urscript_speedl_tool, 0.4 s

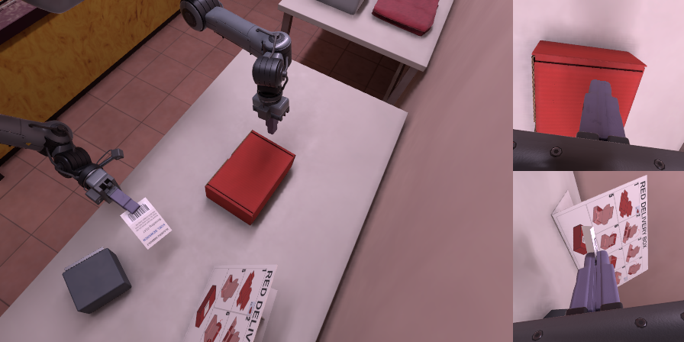R -253 781 308, 83 12 -55, 9 -99 -9, 0. L 116 770 580, 17 98 -11, 82 -21 -54, 0. Base. Camera 1732, 8 87 48, 100 -9 0

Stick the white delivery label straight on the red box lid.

speedl(in_tool([0.234, 0.016, 0.130, 0.00, 0.25, -0.03]), a=5) # right
rq_move(254) # right
speedl(in_tool([0.000, 0.000, 0.000, 0.00, 0.00, 0.00]), a=5) # left
rq_move(255) # left
set_base([0.000, 0.000, 0.000])
